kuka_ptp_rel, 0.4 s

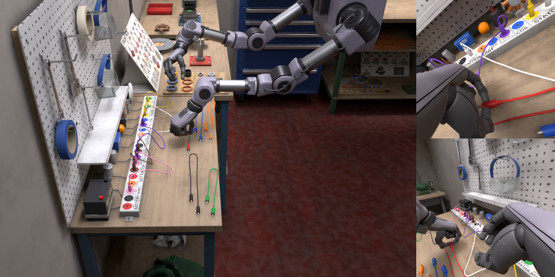R joints 50 -3 58 54 -75 -12, 692 -40 178, -17 69 -71, 87 44 21, 22, tips 15 28 124, 22 65 125, 5 65 125, -11 40 66, -27 38 60. L joints 44 -9 48 -14 -61 12, 700 196 27, -9 1 -100, -99 -9 9, 0, tips 15 -35 108, 22 -56 109, 5 -44 64, -12 -41 57, -28 -39 51. Torso joints 523. Base. Camera 811 1647 1000, -12 -82 -56, -99 14 0

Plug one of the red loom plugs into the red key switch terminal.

R: GRIP(22.7)
L: PTP_REL {A1 2.92, A2 -1.83, A3 2.35, A4 11.47, A5 -9.83, A6 8.51}
L: GRIP(0.0)
L: SET_ring({ring_x -0.1, ring_y -1.0, ring_z -1.1})
